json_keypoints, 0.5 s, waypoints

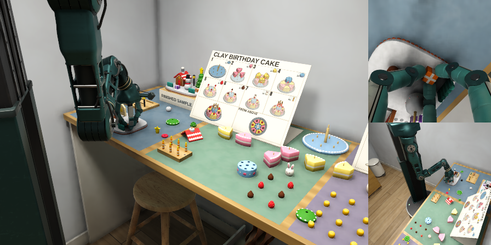R 209 295 29, -1 -1 -100, -86 -50 2, 17, tips 0 -15 152, 15 9 152, -15 9 152. Base. Camera 100 -760 498, 27 87 -41, 96 -29 0
{"arm": {"points": [210.4, 297.0, 149.1, 224.9, 304.6, 28.8, 192.9, 285.9, 29.4], "thumb": [0.0, -15.4, 151.8], "index": [15.0, 8.7, 152.4], "middle": [-15.4, 8.9, 152.1]}, "base": [0.0, 0.0, 0.000]}

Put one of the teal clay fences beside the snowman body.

{"arm": {"points": [210.6, 296.9, 149.1, 227.3, 305.9, 28.7, 190.8, 284.7, 29.5], "thumb": [0.0, -18.5, 152.0], "index": [17.6, 10.0, 152.6], "middle": [-18.2, 10.4, 152.3]}, "base": [0.2, 0.0, 0.000]}
